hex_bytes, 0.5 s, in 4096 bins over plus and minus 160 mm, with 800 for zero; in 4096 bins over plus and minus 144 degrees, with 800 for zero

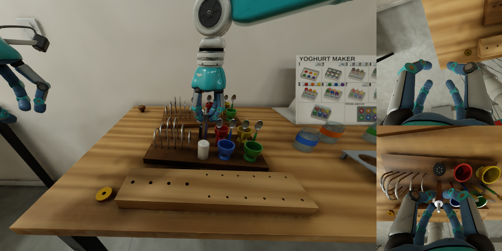R 50 157 325, 0 100 0, 68 0 -73, 24, tips 0 -18 123, 18 0 123, 0 19 123, -19 0 123. L -312 93 216, 0 100 0, 86 0 50, 44, tips 0 28 123, 28 0 123, 0 -28 123, -29 0 123. Base. Head 0 30. Camera 283, 0 50 86, 100 0 0

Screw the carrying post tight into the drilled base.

7FF801801801801791E9B8008048067FB8008048007D4802805800801800800800800800800A7F800800800800800800800800800800800800800800800800800
